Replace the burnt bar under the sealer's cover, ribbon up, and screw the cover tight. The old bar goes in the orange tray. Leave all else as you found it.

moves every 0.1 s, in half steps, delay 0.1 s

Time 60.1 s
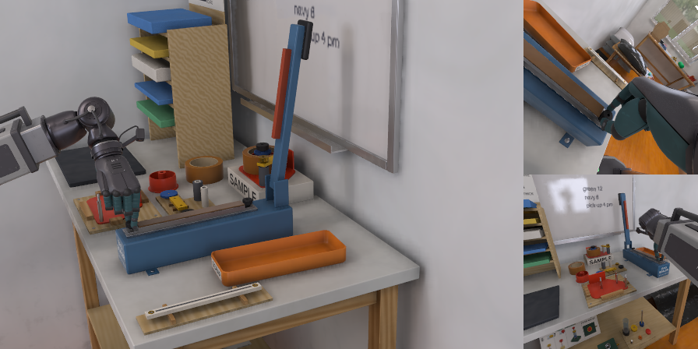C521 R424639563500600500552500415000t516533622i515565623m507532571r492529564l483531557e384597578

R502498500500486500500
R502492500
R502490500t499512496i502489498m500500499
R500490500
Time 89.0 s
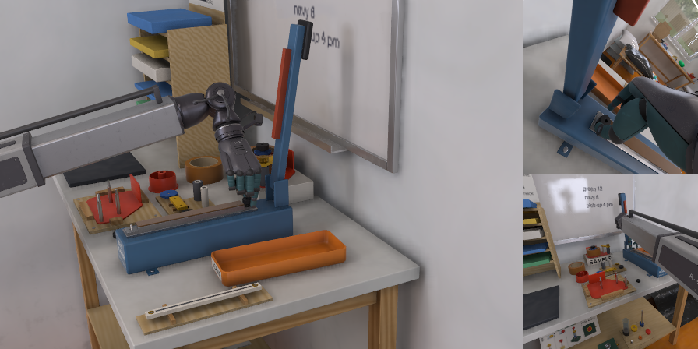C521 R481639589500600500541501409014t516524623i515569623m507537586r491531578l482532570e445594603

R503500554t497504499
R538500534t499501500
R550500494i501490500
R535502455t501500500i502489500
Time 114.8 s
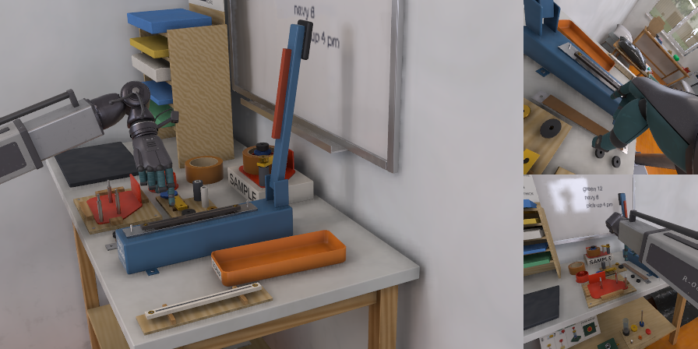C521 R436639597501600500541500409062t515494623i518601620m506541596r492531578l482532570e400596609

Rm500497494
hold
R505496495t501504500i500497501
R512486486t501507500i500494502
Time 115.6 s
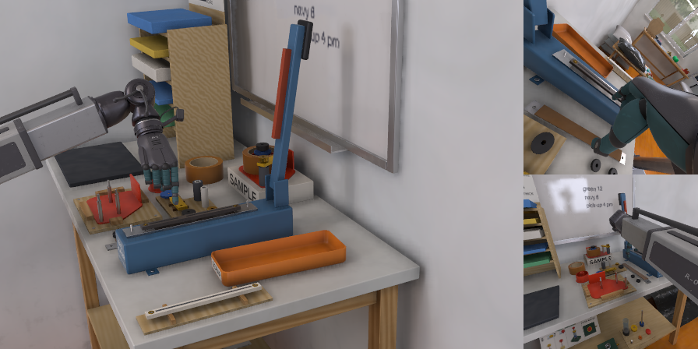C521 R444637587501600499541499409045t515503622i516591622m506536587r492531578l482532570e407594602

R546500446t500510487i500490486
R537502455498498500500t501509488i501490485
R528504466t501509492i502490491
R519508477498500498500t501509494i502490496
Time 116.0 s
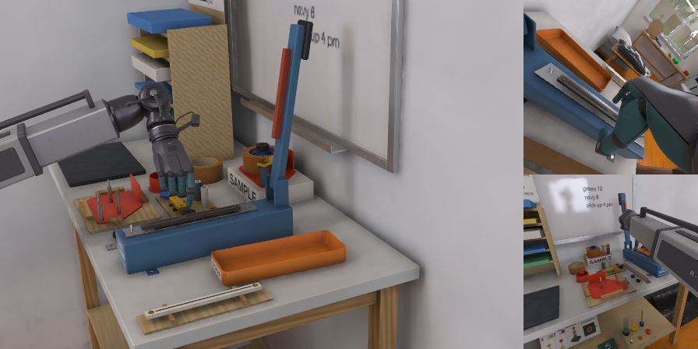C521 R451637578500600499541499409028t516515609i516579607m506536587r492531578l482532570e415594594

R513510488t501510496i501490499
Rt501508498i501495499
Ri500495500
hold
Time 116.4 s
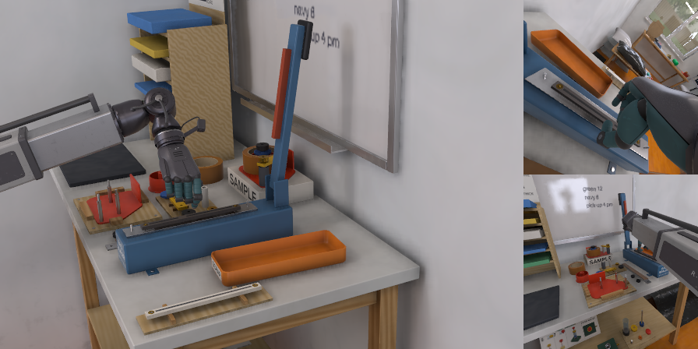C521 R454638576501600498541498409012t517526604i518569605m506536587r492531578l482532570e416595593

Ri500498500
Rt500498500
R500512500t500502499i501495498m500500498r500500498l500500499
R500528500t500501500i500499500m500501500r500500499l500500501
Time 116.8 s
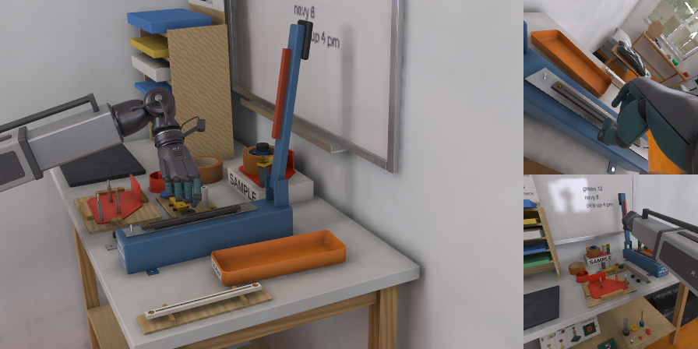C521 R453639576501600498541498409010t517527604i518567605m506536587r492531578l482532570e416596593

R500534500t500502499i500497499m501500500l500500501
R500532502t500500501i499502501m500500501
R500520502
R500508502
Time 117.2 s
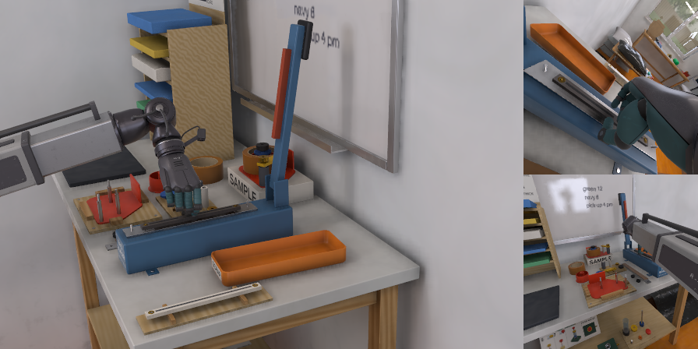C521 R453645576501600498541498409008t517528604i518566605m506536587r492531578l482532570e415601593

Ri500501500
hold
R500500500
R500504500
R500508500
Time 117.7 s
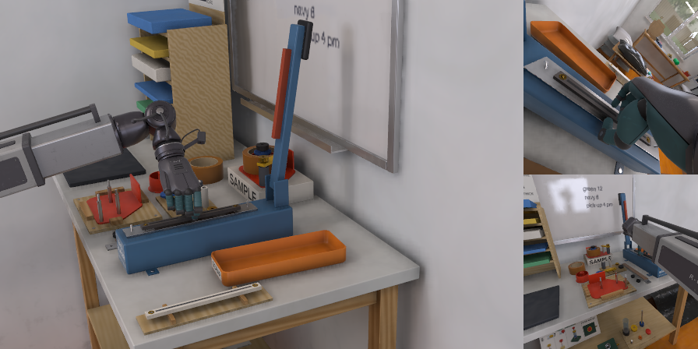C521 R453646576501600498541498409008t517528604i518567605m506536587r492531578l482532570e415601593

R502510502
R500500502
hold
hold
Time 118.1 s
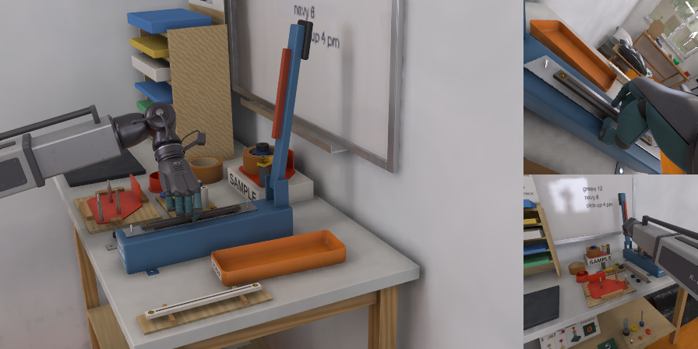C521 R453646576501600498541498409009t517528604i518567605m506536587r492531578l482532570e415602593

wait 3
Rt500501500
R502502502t500504500i500496500
R502504502t500505500i500495500
hold
R500504500i501495499
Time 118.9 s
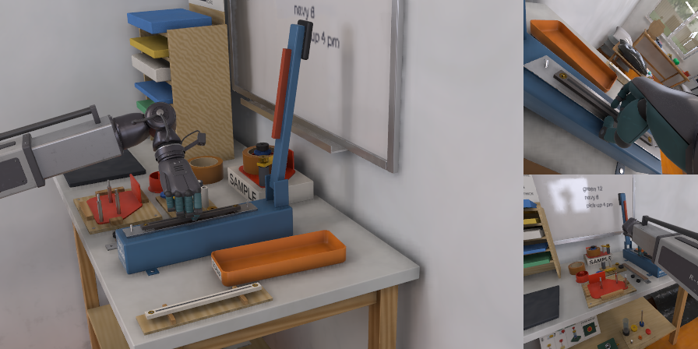C521 R453646576501600498541497409002t517532604i518563605m506536587r492531578l482532570e415602593

Ri501495499
Rt500498500i500499500
Rt500500499i500498499m500500499l501500499
Rt501504497i501496497m500498496r500499496l501500497
Rt501506497i501494496l502499496
Rt501505498i501494497m500498496r500499496l502499496
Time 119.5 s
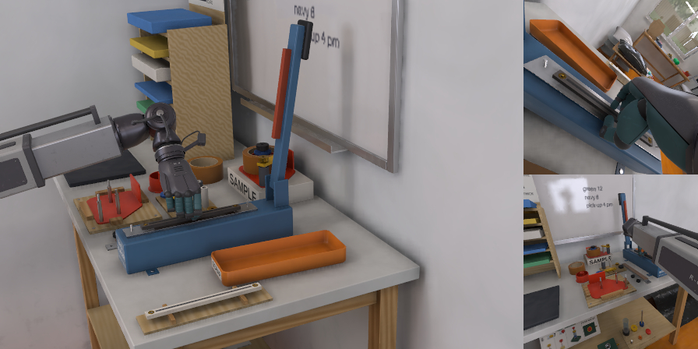C521 R453647575501600498541498409000t518533603i519561603m506535584r492531576l482532568e415602593

Rt500506498i501492497m500498496r500499496l502500496
Rm500498496r500499496l501499496
Rm501499496r500499496l501499496
R502496502m501499496r500499496l501499496
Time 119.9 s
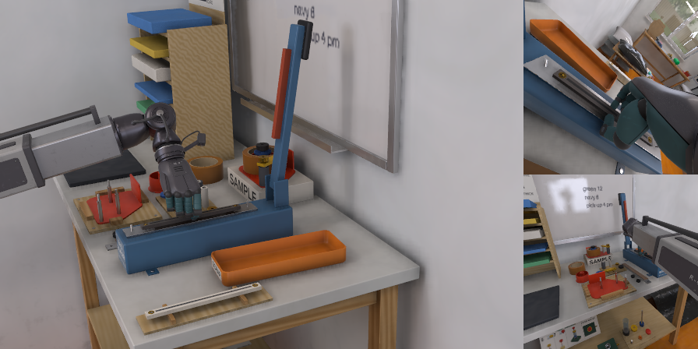C521 R453646576501600498541498409000t518534604i519560604m507532579r492529571l483530562e415602593

R502490504m500499496r500499496
R500484504m500499496r500499496l500500498
R500480502498500500500m500499496r500499496
R502478502
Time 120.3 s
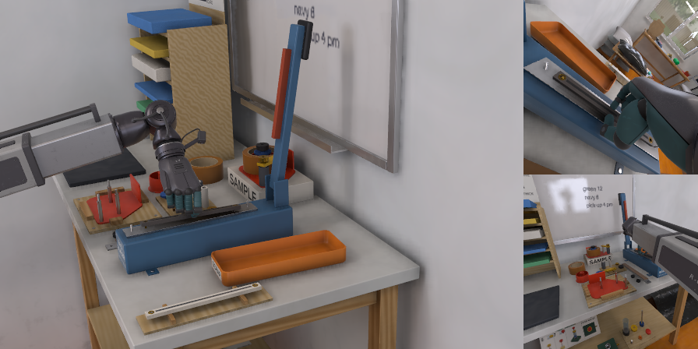C521 R453644576501600498541498409000t518534604i519560604m507532575r492528568l483530559e415600593

R504478501m500500497r500500497l500501499
R504474501
R504472501
R502480502t500505496m500501498r500501497l501501500
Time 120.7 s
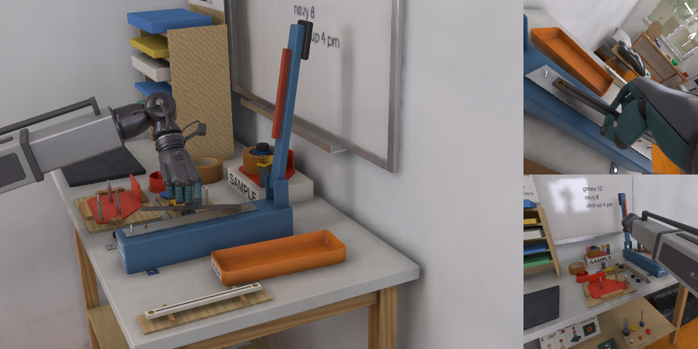C521 R454639576501600497541497409000t518534605i519559604m507531572r492528565l483531557e416595593

hold
hold
hold
R515494488503502494500
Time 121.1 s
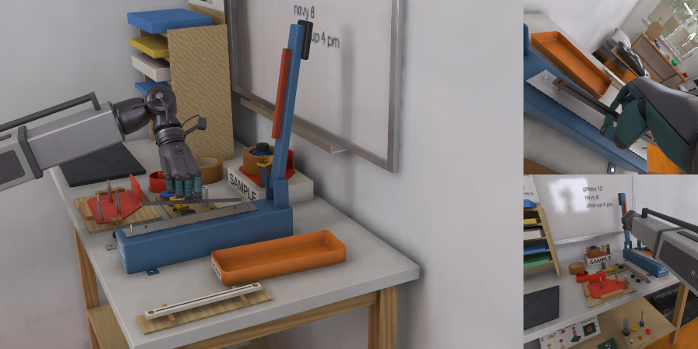C521 R454637576501600497541497409000t518534605i519559604m507532570r492529564l483531556e416594593

R529484472508502483500
R543478456511504476500
R552474449512504470500
R558474450514504468500
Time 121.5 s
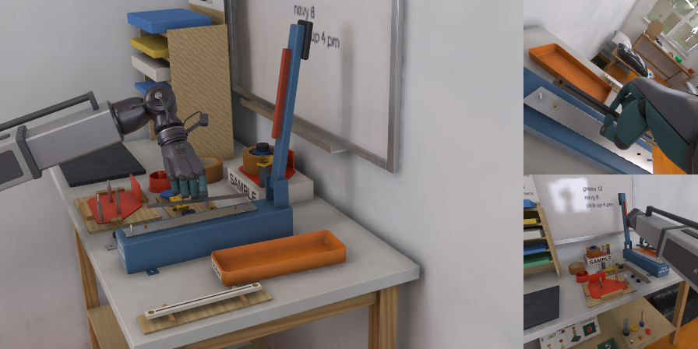C521 R461634569514599503539498408000t518534605i519559604m507532570r492529564l483531556e418592584

R563476452514504468500
R574482459512506468500t500506495i501494497
R581490468510506470500
R586496477511504474500
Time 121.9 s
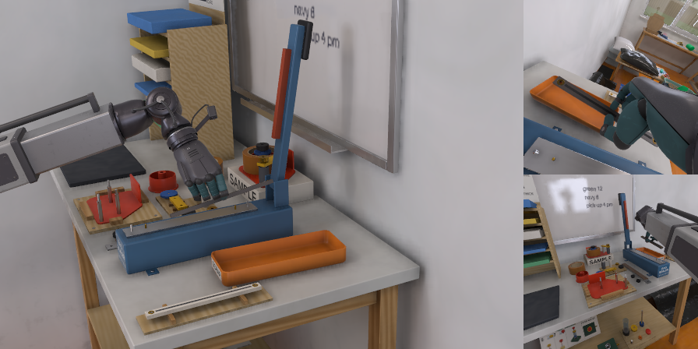C521 R477629560536593512535499406000t518534605i519559604m507532570r492529564l483531556e424592574

R587502483509502477500
R579504490508502481500
R566504492506502485500
R552504496504502487500
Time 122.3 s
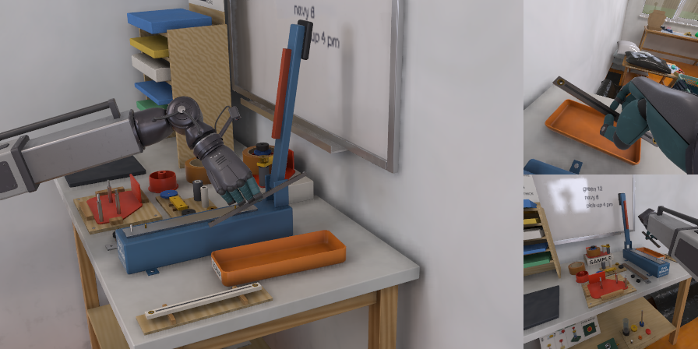C521 R494629557549585517533500406000t518534605i519559604m507532570r492529564l483531556e435594570

R538504499503502490500
R522500501
hold
hold
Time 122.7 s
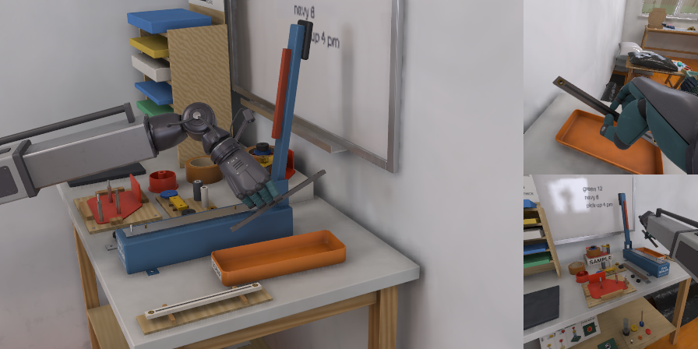C521 R501629556554582518532500405000t518534605i519559604m507532570r492529564l483531556e439596569

hold
R500522502
R500544502
R500554500
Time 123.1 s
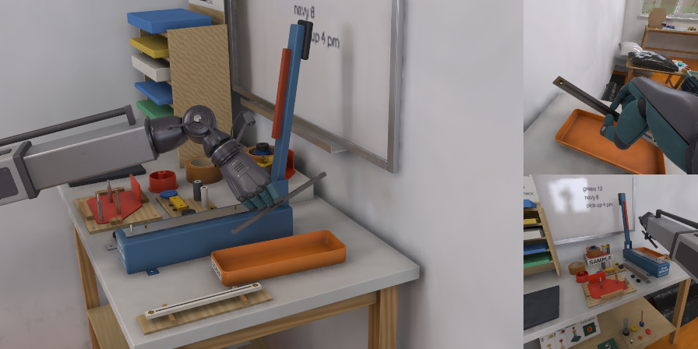C521 R501635556554582518532500405000t518534605i519559604m507532570r492529564l483531556e439600569

R498554500t500506494i501495498
R498554502
R500556502500498500500
R500554502
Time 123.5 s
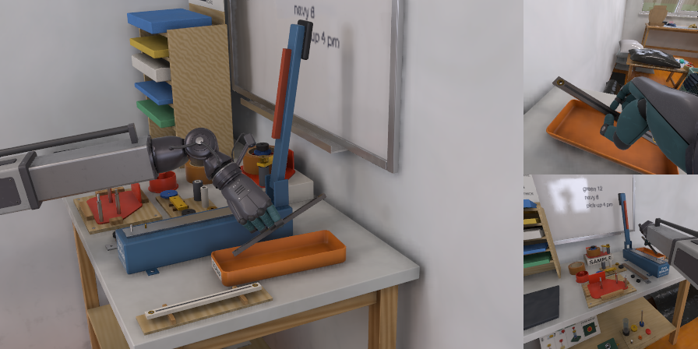C521 R501647556554582519533500406000t518535604i519560604m507532570r492529564l483531556e438610569

R500554500
R500554502
R500552502
R500542502
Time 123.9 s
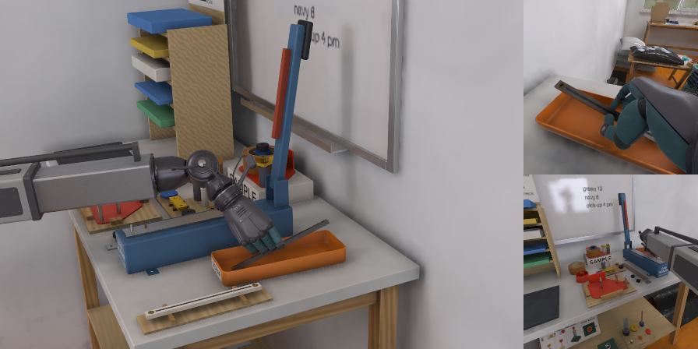C521 R501659556554582519533500406000t518535604i519560605m507532570r492529564l483531556e438620569

R500532500
R500518500
hold
hold
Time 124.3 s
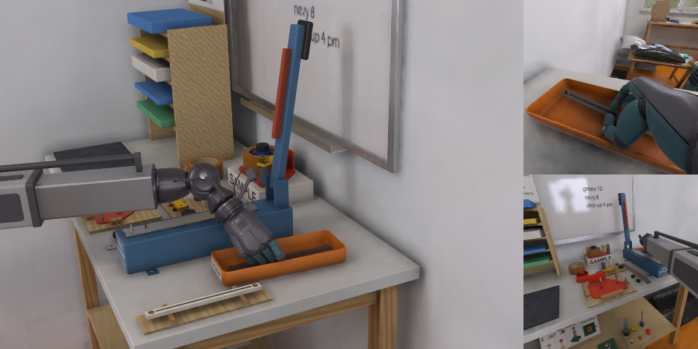C521 R501662556554582518533500406000t518535604i519560605m507532570r492529564l483531556e438624569

R500500502t500503498i501497499r500500499
Rt500500501i499500500r500500499l500500499
Rt500499500i500501500r499500500l499500500
Rr499500500l500500501
Rt500499499i500502500r500500501l500500501
